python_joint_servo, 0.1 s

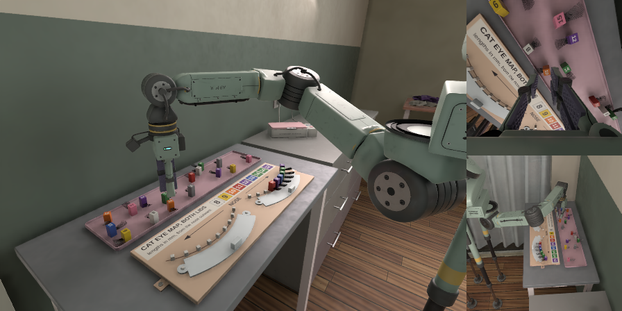R joints 32 111 -88 95 -69 90 3, 718 158 68, -1 0 -100, 87 -49 -1, 24. Torso joints 556. Base. Camera 243 509 391, 56 -74 -38, -79 -61 1
arm.servo_j([0.561, 1.937, -1.540, 1.663, -1.196, 1.571, 0.046])
arm.gripper.move(0.024)
torso.move(0.556)
base.move(0.000, 0.000, 0.000)

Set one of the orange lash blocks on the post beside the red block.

arm.servo_j([0.364, 1.927, -1.605, 1.443, -1.214, 1.584, 0.101])
